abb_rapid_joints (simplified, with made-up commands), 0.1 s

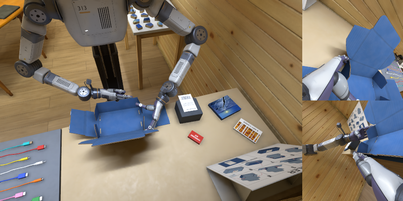R joints -5 35 -55 104 118 -29 -17, 209 57 869, -53 84 -11, 84 52 -14, 29, tips 55 104 74, 26 143 97, 5 153 102, -17 142 101, -40 123 85. L joints 31 54 -75 99 126 -8 18, 457 98 874, -12 -95 -30, -92 -1 39, 96, tips 15 29 113, 21 -123 113, 4 -123 115, -12 -123 111, -29 -119 90. Torso joints 794. Base. Camera 919 12 1646, -58 18 -80, 28 96 2
T_ROB_R: MoveAbsJ [-5.1,35.4,-55.4,104.3,117.7,-29.1,-16.6], v10, fine, tool0;
T_ROB_R: g_MoveTo 29.2;
T_ROB_R: Set_thumb [55.1,104.0,73.9];
T_ROB_R: Set_index [26.4,143.1,97.5];
T_ROB_R: Set_middle [4.6,153.3,101.9];
T_ROB_R: Set_ring [-17.3,141.9,101.4];
T_ROB_R: Set_little [-39.8,122.6,85.4];
T_ROB_L: MoveAbsJ [31.4,54.5,-74.7,99.1,126.2,-8.1,18.2], v10, fine, tool0;
T_ROB_L: g_MoveTo 96.0;
T_ROB_L: Set_thumb [15.0,29.0,113.1];
T_ROB_L: Set_index [21.2,-123.3,112.9];
T_ROB_L: Set_middle [4.4,-122.8,115.0];
T_ROB_L: Set_ring [-12.2,-123.2,110.7];
T_ROB_L: Set_little [-28.9,-119.3,89.8];
Set_torso [793.9];
Set_base [0.0,0.0,0.0];

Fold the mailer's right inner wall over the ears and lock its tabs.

T_ROB_R: MoveAbsJ [-1.8,35.1,-55.2,103.0,118.0,-30.2,-14.0], v150, fine, tool0;
T_ROB_R: g_MoveTo 29.7;
T_ROB_R: Set_thumb [55.1,104.0,74.0];
T_ROB_R: Set_index [26.8,143.7,96.7];
T_ROB_R: Set_ring [-18.0,145.0,97.3];
T_ROB_R: Set_little [-39.9,123.3,84.7];
T_ROB_L: MoveAbsJ [12.7,49.5,-53.0,98.1,129.6,-13.4,5.7], v1000, fine, tool0;
T_ROB_L: Set_thumb [15.1,28.7,113.0];
T_ROB_L: Set_index [21.1,-122.7,113.9];
T_ROB_L: Set_middle [4.4,-123.0,115.0];
T_ROB_L: Set_ring [-12.2,-123.7,110.9];
T_ROB_L: Set_little [-28.8,-119.3,89.8];
Set_base [0.0,-0.1,0.0];
